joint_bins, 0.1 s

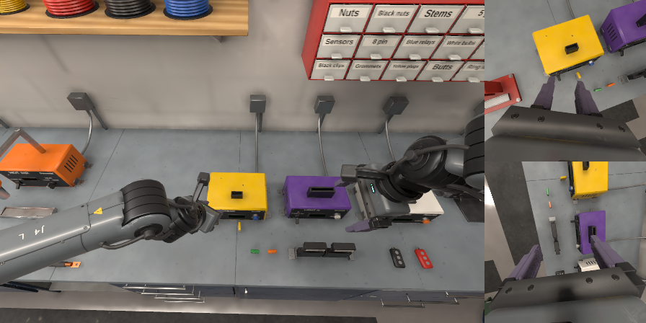R joints -17 114 30 136 -65 17 -105, 381 -308 360, 22 14 -97, 96 -22 18, 94. L joints 92 26 -102 108 -54 -23 -60, 514 -5 227, 41 -33 -85, -71 -70 -8, 40. Torso joints 582. Base. Camera 232 -20 808, 59 -16 -79, -26 -96 0

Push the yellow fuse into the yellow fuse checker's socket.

128 128 128 128 128 128 128 255 119 121 125 126 133 109 140 88 128 128 128 128
